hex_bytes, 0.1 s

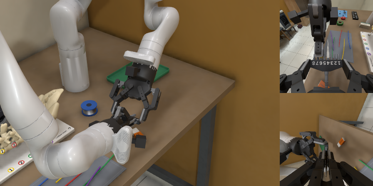R -54 706 846, 38 40 83, -17 92 -37, 6. L -52 712 897, -33 59 -74, -91 1 41, 79. Camera 1640, -2 58 81, 100 3 0

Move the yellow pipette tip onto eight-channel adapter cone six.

800800800800800800B8080080080080080080031D
